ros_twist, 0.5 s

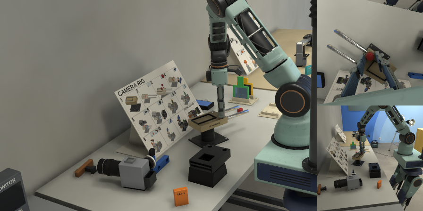R 409 -238 128, 0 0 -100, -44 90 0, 34. Base. Camera -401 1293 870, 55 -75 -38, -83 -55 -10

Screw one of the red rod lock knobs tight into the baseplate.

twist: {linear: {x: 0.000, y: 0.001, z: 0.001}, angular: {x: 0.00, y: 0.00, z: 1.79}}
gripper: {position: 0.000}
cmd_vel: {linear: {x: 0.000, y: 0.000}, angular: {z: 0.000}}
